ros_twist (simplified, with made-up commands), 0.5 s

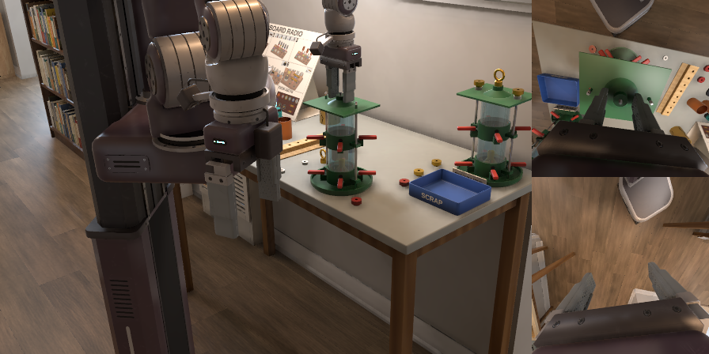R 190 -394 332, 0 0 -100, 34 94 0, 94. L 261 371 239, 0 0 -100, -71 70 0, 44. Base. Camera 345 -1055 686, -18 89 -42, 98 17 -6

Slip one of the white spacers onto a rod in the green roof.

right_twist: {linear: {x: 0.001, y: 0.001, z: 0.000}, angular: {x: 0.00, y: 0.00, z: 0.00}}
right_gripper: {position: 0.094}
left_twist: {linear: {x: -0.003, y: 0.002, z: 0.051}, angular: {x: 0.00, y: 0.00, z: 0.00}}
left_gripper: {position: 0.044}
cmd_vel: {linear: {x: 0.000, y: 0.000}, angular: {z: 0.000}}
